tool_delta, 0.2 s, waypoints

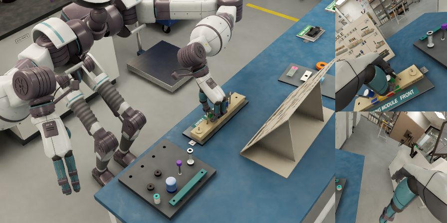R -329 820 672, 1 100 1, 30 1 -95, 119, tips 21 -14 152, 30 130 154, 6 130 155. L 101 1054 1098, -1 100 -1, -74 0 67, 7, tips 21 -43 153, 35 -73 155, 8 -68 153. Base. Camera 1116, -5 68 73, 100 7 0

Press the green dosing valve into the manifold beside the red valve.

R500500500t500500500 L499501510500500500493t504473490i496515494m499512494 B500500500
